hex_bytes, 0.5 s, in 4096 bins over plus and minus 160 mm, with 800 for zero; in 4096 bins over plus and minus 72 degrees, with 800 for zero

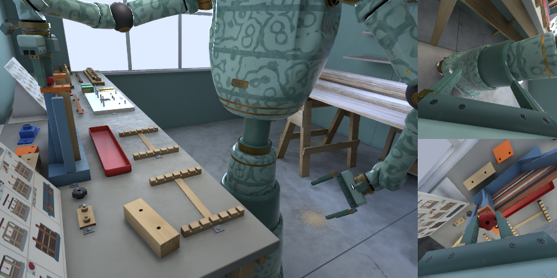R -460 154 743, 0 100 0, -10 0 99, 36. L 409 519 727, -75 62 24, -23 -58 78, 110. Base. Camera 1258, 2 39 92, 100 -4 0

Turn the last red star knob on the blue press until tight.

7FB8067F68097F9D7AC1D800800800800800800000800800800
